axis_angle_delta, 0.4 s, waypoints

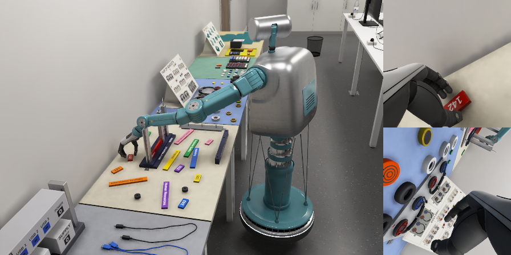R 549 -413 132, 93 -17 -32, 17 98 -1, 27, tips 15 17 124, 15 76 125, 7 44 74. L 596 629 28, 1 1 -100, -74 -67 -1, 38, tips 15 -20 125, 21 -73 125, 4 -73 125. Base. Camera -656 1662 1005, 55 -69 -47, -80 -59 -6

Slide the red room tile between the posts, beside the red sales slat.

right gripper: 2.7; thumb: 0.0 0.1 0.0; index: 0.1 0.1 0.0; middle: 0.0 0.0 0.0
left position: 0.0 0.0 -1.4; rotation: -0.98 0.17 0.09 0.1; gripper: 3.8; thumb: 0.0 0.0 0.0; index: 0.0 0.0 0.0; middle: 0.0 0.0 0.0
base: 0.0 0.0 0.0
